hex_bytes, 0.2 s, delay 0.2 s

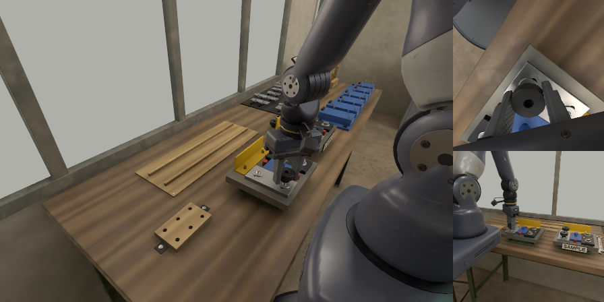R 150 350 434, 0 100 0, -95 0 -30, 37. Base. Camera 438, 1 54 84, 100 -2 0

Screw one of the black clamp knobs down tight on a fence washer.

802801832800800800FFF800800800
